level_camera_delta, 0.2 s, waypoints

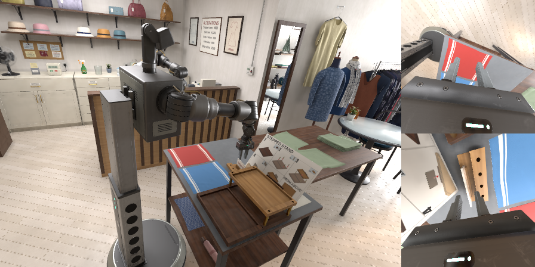R 348 734 1144, 0 100 0, -94 0 -33, 30. L -115 552 1437, 0 100 0, 82 0 57, 38. Base. Camera 854, 4 45 89, 100 -8 0

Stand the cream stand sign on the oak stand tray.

R500530500500500500495 L500500500 B500500500
